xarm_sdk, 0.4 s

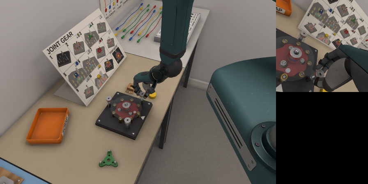R 426 291 91, 0 0 -100, 80 59 0, 18, tips 15 30 124, 24 62 125, 6 65 125. Base. Camera -177 401 733, 69 -11 -72, -15 -99 1
arm.set_servo_cartesian([426.3, 290.6, 91.2, -179.9, 0.0, 126.5])
arm.set_gripper_position(162)
arm.move_thumb(15.1, 30.0, 123.6)
arm.move_index(24.1, 61.9, 124.7)
arm.move_middle(6.2, 64.6, 124.9)
base.move(0.0, 0.0, 0.0)

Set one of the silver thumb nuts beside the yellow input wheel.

arm.set_servo_cartesian([429.6, 285.4, 103.1, -179.9, 0.0, 125.7])
arm.set_gripper_position(29)
arm.move_thumb(15.9, 38.6, 121.6)
arm.move_index(23.2, 57.8, 124.1)
arm.move_middle(6.0, 58.5, 122.7)
base.move(0.1, 0.0, 0.0)
